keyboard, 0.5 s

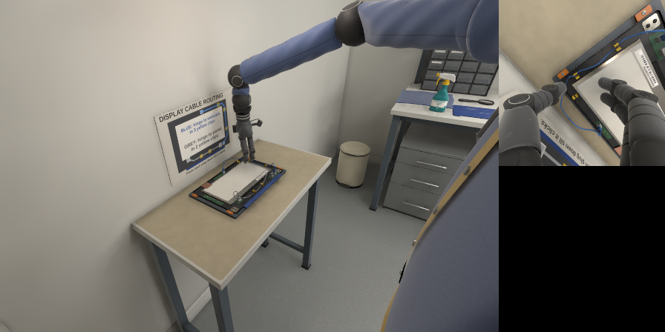R -45 583 1059, 1 100 8, 24 8 -97, 59, tips 0 -40 177, 15 38 178, -15 46 178. Base. Camera 1468, -3 52 85, 100 5 0

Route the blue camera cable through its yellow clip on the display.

> a21 r10 s6 k2 e15 j4
